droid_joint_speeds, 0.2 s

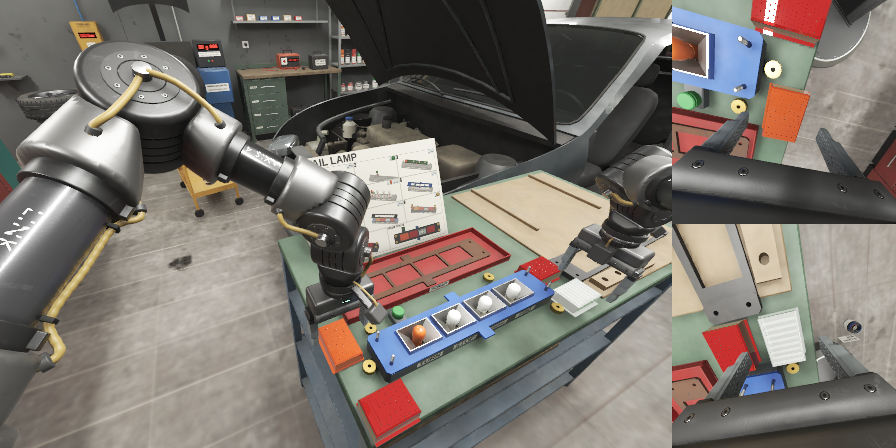R joints 102 27 -143 36 -68 45 -20, 651 -506 71, 0 0 -100, -85 -53 0, 94. L joints 115 2 -121 107 -54 16 -135, 461 42 71, 0 0 -100, -53 85 0, 94. Torso joints 765. Base. Camera 137 10 556, 80 10 -59, 12 -99 0

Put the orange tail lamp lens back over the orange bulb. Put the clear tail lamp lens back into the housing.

[0.00, -0.01, -0.01, -0.01, 0.01, 0.02, 0.00, 0.14, 0.00, 0.00, 0.00, -0.01, 0.00, 0.00, 0.00, 0.14, 0.000, 0.000, 0.000, 0.00]
